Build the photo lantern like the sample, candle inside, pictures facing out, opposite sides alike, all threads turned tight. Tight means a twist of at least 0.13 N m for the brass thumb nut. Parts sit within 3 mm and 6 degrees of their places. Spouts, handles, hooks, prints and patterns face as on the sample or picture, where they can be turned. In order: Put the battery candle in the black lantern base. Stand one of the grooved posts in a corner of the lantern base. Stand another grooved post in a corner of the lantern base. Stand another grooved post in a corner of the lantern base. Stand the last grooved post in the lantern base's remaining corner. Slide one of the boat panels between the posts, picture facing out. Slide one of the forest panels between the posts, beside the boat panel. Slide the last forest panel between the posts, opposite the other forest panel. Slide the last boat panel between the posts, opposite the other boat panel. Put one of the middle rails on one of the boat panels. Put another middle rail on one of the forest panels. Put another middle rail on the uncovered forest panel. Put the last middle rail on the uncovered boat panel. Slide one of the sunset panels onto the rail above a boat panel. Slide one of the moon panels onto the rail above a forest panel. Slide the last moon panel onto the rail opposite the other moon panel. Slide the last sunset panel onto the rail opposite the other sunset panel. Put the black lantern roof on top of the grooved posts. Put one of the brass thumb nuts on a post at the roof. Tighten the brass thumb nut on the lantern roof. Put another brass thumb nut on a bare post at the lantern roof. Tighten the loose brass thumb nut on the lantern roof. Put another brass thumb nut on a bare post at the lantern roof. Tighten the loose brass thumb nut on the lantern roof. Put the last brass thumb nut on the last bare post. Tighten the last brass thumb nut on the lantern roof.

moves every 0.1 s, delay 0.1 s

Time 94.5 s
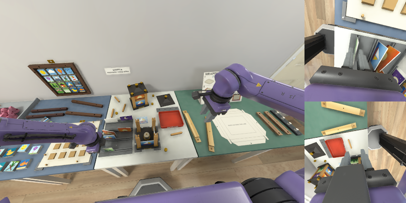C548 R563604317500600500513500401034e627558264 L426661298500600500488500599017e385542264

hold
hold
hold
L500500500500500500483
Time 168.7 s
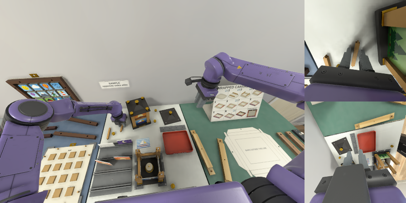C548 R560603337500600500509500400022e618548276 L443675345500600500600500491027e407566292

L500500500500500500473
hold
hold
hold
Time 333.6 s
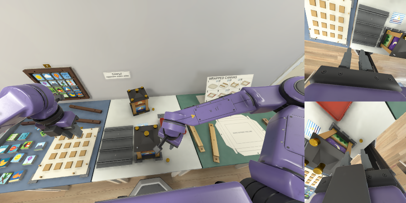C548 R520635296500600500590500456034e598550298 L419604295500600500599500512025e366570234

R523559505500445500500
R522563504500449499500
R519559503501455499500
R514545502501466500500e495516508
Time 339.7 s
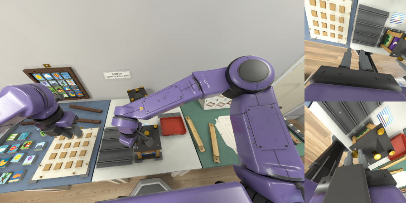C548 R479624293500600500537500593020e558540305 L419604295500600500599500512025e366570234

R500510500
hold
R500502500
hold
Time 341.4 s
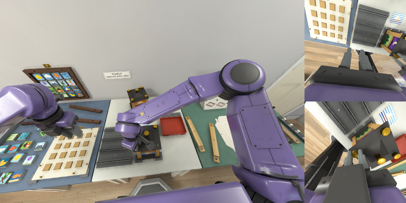C548 R481630293501600500537500593020e557543307 L419604295500600500599500512025e366570234

R501506500
R501507500
R500507500
R500508500
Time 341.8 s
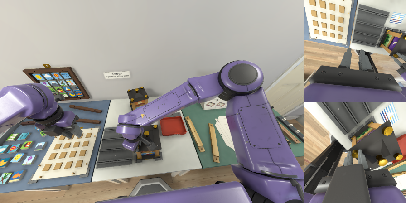C548 R481632292501600500537500593020e557544307 L419604295500600500599500512025e366570234

R500507500
hold
R500502500
hold
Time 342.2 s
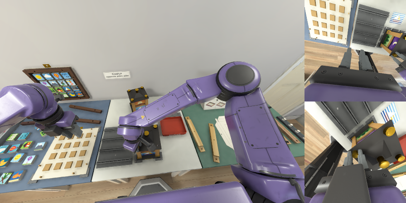C548 R481634292501600500537500593020e556545307 L419604295500600500599500512025e366570234

hold
R500502500500513501500
R500502500500527501500
R500502500500545500500
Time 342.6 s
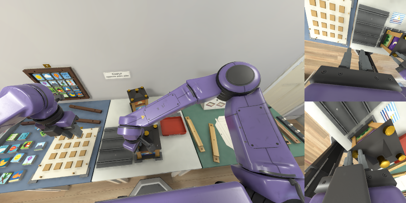C548 R481634292500600500543500590020e556545308 L419604295500600500599500512025e366570234

R500502500500556500500
R500502500500563500500
R500502501500565500500
R500502501500566500500
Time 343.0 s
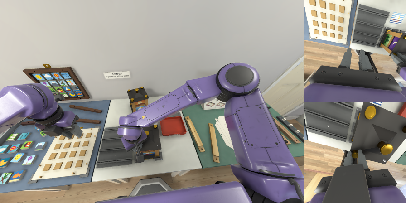C548 R481634292500600500588500547020e557546308 L419604295500600500599500512025e366570234

R501502501500567500500
R501502501500567500500
R501502501500567500500
R501502501500566500500e500501501
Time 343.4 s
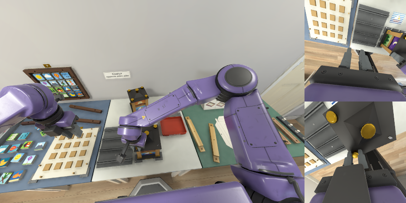C548 R481634292500600500596500471020e557547309 L419604295500600500599500512025e366570234

R501502501500566500500
R502502501500566500500
R502502501500567500500
R502502500500567500500
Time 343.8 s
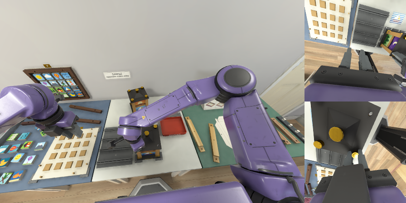C548 R481635293500600500549500413020e557548309 L419605295500600500599500512025e366570234

R502502500500567500500
R502502500500566500500
R502502500500566500500
R502502500500566499500
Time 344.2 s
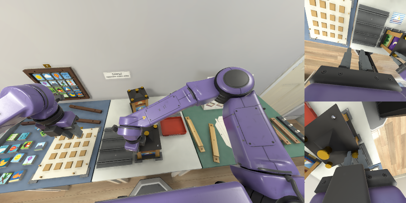C548 R481635293499600500474500404020e558550310 L419605295500600500599500512025e366570233

R502502499499567499500
R502502499499567500500
R502502499500567500500
R502502499500567500500e502506502
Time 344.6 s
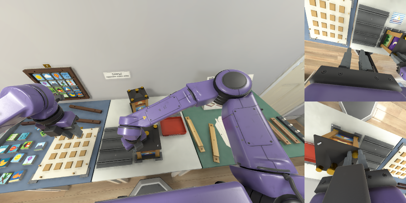C548 R481635293500600500413500450020e559552310 L419605295500600500599500512025e366570233

R501502499500566499500
R501502499499566500500
R501502499499566500500
R501502499499567500500
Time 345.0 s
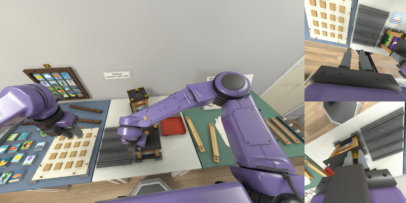C548 R481635293500600500403500525019e559554311 L419605295500600500599500512025e366570234

R501502499500567500500
R501502499500567500500
R501502499500565500500
R501502500499558500500e502508502
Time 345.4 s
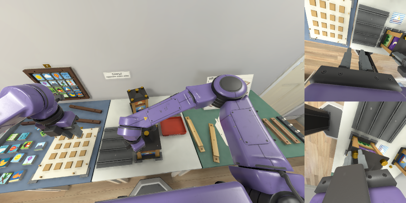C548 R481635293500600501449500586019e560558312 L419605295500600500599500512025e366570234

R501502500499547500510
R501502500499530500506
R500501500500515500500
hold
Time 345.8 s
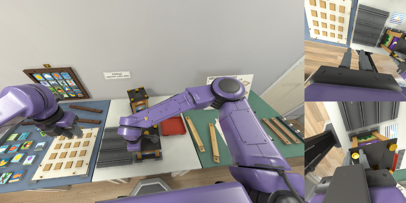C548 R481635292500600500497500600025e560560313 L419605295500600500599500512025e366570234

R500500500500499500500
R500500499500487500500
R500500500500473500500
R500499500500456500500
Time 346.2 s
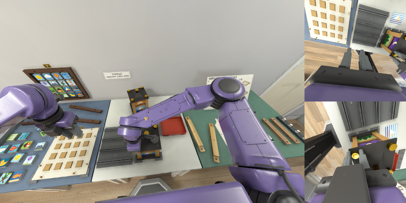C548 R481635292500600500492500600025e560560313 L419605295500600500599500512025e366570234

R500499500500444500500
R500499500500437500500
R500500500500435500500
R501499500500435500500
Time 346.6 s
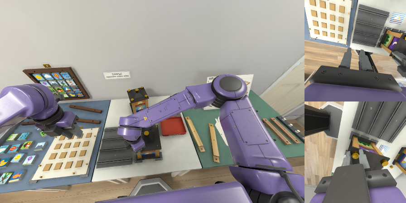C548 R481635293500600500434500575025e559558312 L419605295500600500599500512025e366570234

R501500500500434500500
R501499500500434500500
R500500499500434500500
R499499499500434500500
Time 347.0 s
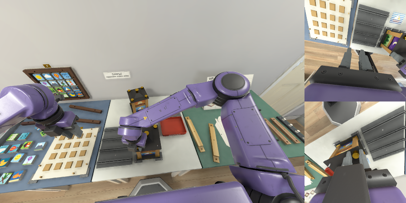C548 R481635293500600500400500507025e559555311 L419605295500600500599500512025e366570234

R500499499500434500500
R500499500500434500500
R501500500500435500500
R500500500500435500500
